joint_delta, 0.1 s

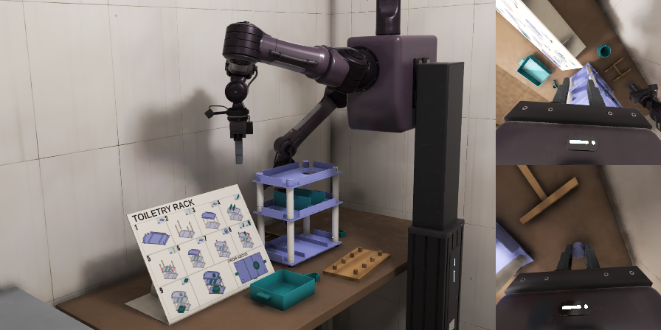R joints 72 10 -127 58 -47 3 -94, 504 -106 36, 0 0 -100, 87 -50 0, 23. L joints 122 59 -125 119 -76 10 4, 415 271 349, 0 -1 -100, 61 -79 0, 34. Torso joints 878. Base. Camera -673 1607 685, 61 -77 -20, -79 -62 -3

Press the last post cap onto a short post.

R563544518600467489512477 L500500500501500500500500 B500500500
